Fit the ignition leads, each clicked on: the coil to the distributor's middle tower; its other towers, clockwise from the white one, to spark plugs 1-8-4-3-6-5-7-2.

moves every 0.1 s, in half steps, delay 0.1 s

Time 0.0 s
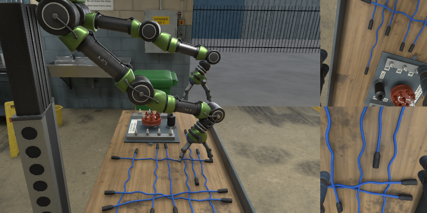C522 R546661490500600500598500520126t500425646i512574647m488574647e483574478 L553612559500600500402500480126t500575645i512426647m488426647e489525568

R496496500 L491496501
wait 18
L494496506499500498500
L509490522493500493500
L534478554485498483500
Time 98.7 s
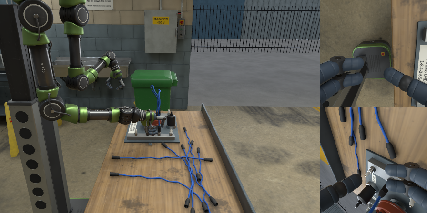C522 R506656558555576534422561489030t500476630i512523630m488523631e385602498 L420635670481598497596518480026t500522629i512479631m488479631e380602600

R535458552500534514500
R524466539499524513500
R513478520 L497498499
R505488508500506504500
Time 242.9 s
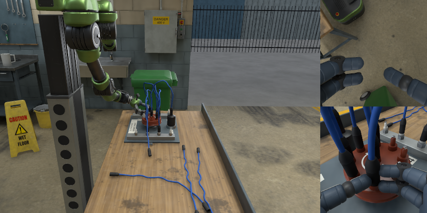C522 R481665637571540442437501423008t500489627i512514629m488513629e424603578 L376577790492595470421512560026t500522630i512479631m488479630e407561719

R502502492
R502514492
R502520492
R504526491
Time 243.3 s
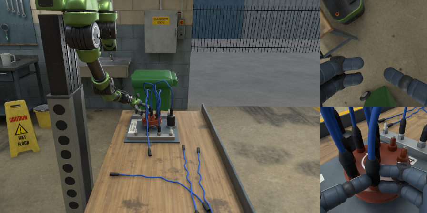C522 R481665637572539442437502423008t500489627i512514629m488513629e424602579 L376577789492595470421512560026t500522630i512479631m488479630e407561718

hold
hold
R505512490
R504504488
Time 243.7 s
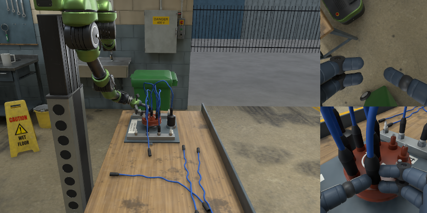C522 R481666637572539442437502423008t500489626i512514629m488513628e425598583 L376577789492595470421512560026t500522630i512479631m488479630e407560718

R504502488
hold
hold
hold
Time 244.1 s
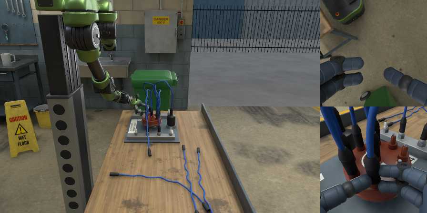C522 R481666637572539442437502423008t500489626i512514629m488513628e425601580 L376577789492595470421512560026t500522630i512479631m488479630e407560719

hold
Rt500510493i500492496m500491496
Rt500501500i500499500m500499500
Rt500498500i500501500m500501500
Rt500497500i500503500m500503500
Rt500497500i500503500m500504500
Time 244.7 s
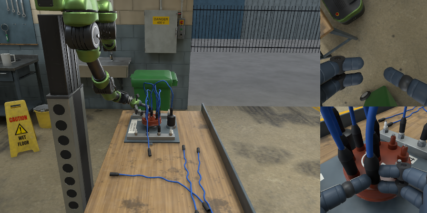C522 R481666637572539442437502423008t500488627i512514629m488512628e425601580 L376577789492595470421512560026t500522630i512479631m488479630e407560718

Rm500503501
Ri500501500
Rt500499501
R501492494
R500482496499500498500t500499501
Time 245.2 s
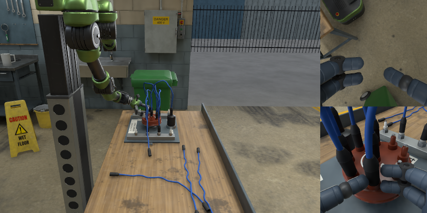C522 R481667636572539442437502423014t500485626i512517629m488515628e425601580 L376577789492595470421512560026t500522630i512479631m488479630e407560718

R501472497496500498500
R499466498
R499464498494498499500
R499464498
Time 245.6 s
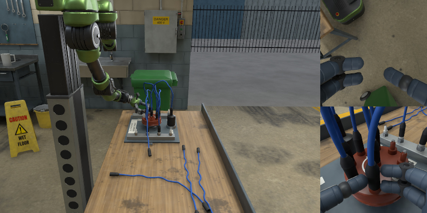C522 R482663636572538442437501423015t500484627i512517629m488515628e424603578 L376577789492595470421512560026t500522630i512479631m488479630e407560718

R499472498
R498482497499500498500t500499501m500501501
Rt500498501i500501501m500502501
Rt500497502m500502502
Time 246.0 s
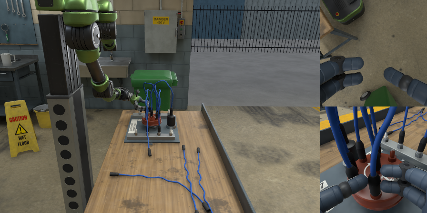C522 R481658636573536442437500422015t500484627i512517629m488516629e424605575 L376577789492595470421512560026t500522630i512479631m488479630e407560718

Rm500502501
Rt500498501
hold
hold
R500500500
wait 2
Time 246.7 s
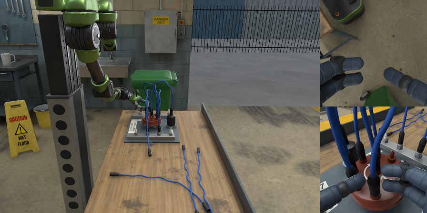C522 R481658636573536441437500422020t500481629i512518630m488518630e424605575 L376577789492595470421512560026t500522630i512479631m488479630e407560719

hold
hold
R499498498498500497500t500504500i500496500m500496500
R499498498494500494500
R497498499492500491500t500504500i500496500m500496500
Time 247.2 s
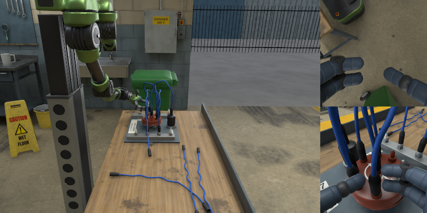C522 R481658637573535441437500422019t500481629i512517630m488517630e424604576 L376577789492595470421512560026t500522630i512479631m488479630e407560719

R497500499492500491500t500504500i500496500m500496500
Rt500504500i500496500m500501500
R499500498498500497500t500504500i500496500
R500498496t500504501i500496501m500501500
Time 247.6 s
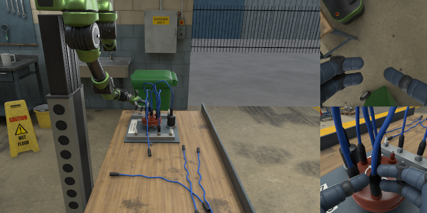C522 R481658637574529440437500422010t500487629i512512630m488515631e424601580 L376577789492595470421512560026t500522630i512479631m488479630e407560718

R500498496t500504500i500496500
Rt500505500i500495500
Rt500501500i500495500
Rt500500499i500494499
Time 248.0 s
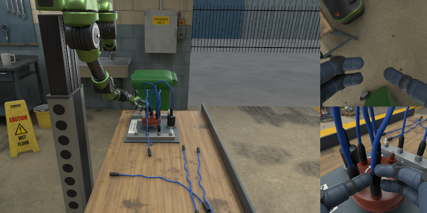C522 R481658637575528440437500422006t500490630i512510631m488515631e424601581 L376577789492595470421512560026t500522630i512479631m488479630e407560718

Rt500504497i500496497m500497499
Rt500512492i500491494m500491496
R502500496t500520485i500486490m500486492
R501508494502500503500t500524480i500482487m500483490
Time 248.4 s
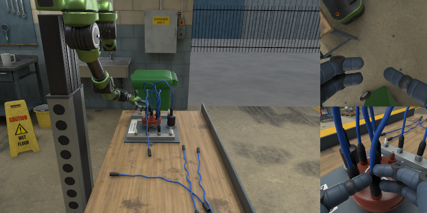C522 R481658637575528440437500422004t500490630i512508631m488513630e424601581 L376577789492595470421512560026t500522630i512479631m488479630e407560718

R503518493505500508500m500483490
R504526491506500510500
R504534488507500512500
R503534486i500481487m500493497
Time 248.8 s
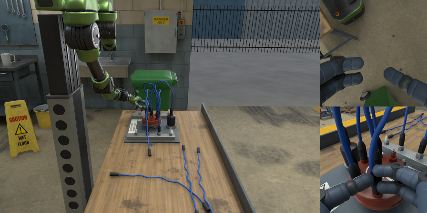C522 R481658638574532441437501422000t500492629i512509631m488505624e424601580 L376577789492595470421512560026t500522630i512479631m488479630e407560718

Ri500480488m500496499
R500530486i500480489
R500524486
R500518486
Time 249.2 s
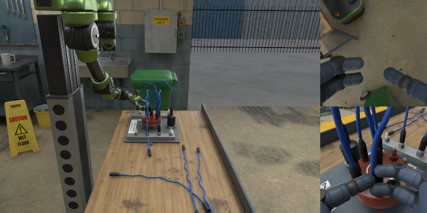C522 R481658638573535442437502422000t500493628i512510629m488502624e424601579 L376577789492595470421512560026t500522630i512479631m488479630e407560718

R499512487
hold
hold
hold
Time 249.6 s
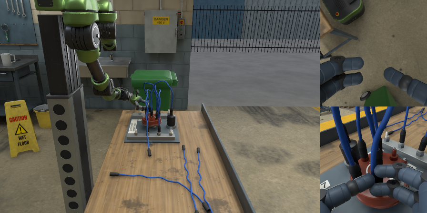C522 R481658638573536442437501422000t500493628i512510630m488501624e424603578 L376577789492595470421512560026t500522630i512479631m488479630e407560719

hold
hold
R500524488
R501534487
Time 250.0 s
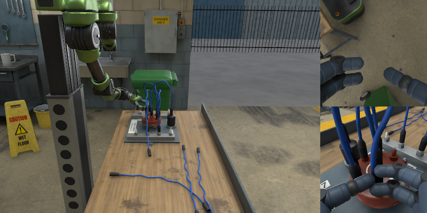C522 R481658638573536442437501422000t500493628i512510630m488501624e424603578 L376577789492595470421512560026t500522630i512479631m488479630e407560719

R502536485503500508500
R504536483507500512500
R501536483508500505500
R499536484502500492500t500521483
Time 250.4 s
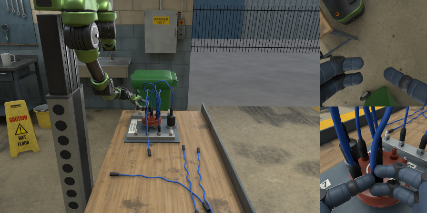C522 R482658638572539442437503423000t500493628i512510629m488501624e425603578 L375577789492595470421512560026t500522630i512479631m488479630e407560718

R499538487491500489500
R499538487482500494500
R501536487482500509500
R503536486488498519500
